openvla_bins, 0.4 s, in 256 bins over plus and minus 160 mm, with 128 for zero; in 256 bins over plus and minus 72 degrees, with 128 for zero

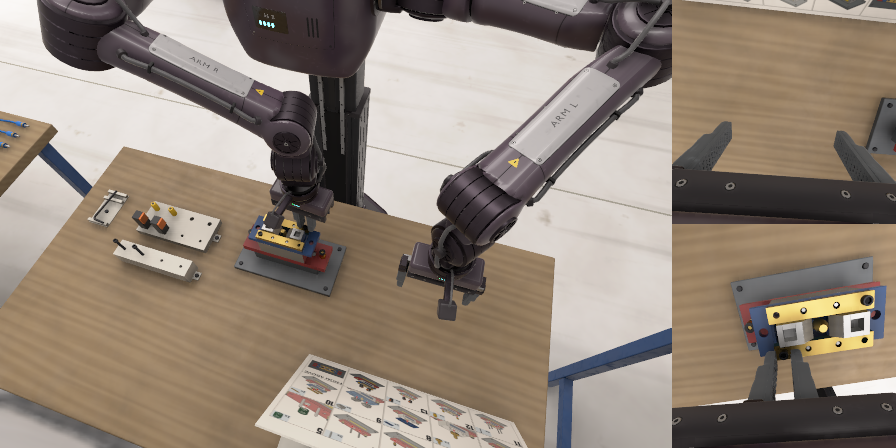R -62 -1 816, 2 49 87, -92 -33 20, 14. L 179 119 714, 3 49 87, -95 -25 17, 110. Base. Camera 857, -3 -49 -87

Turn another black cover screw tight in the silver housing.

126 127 128 128 112 99 1 128 128 128 128 128 128 255 128 128 128
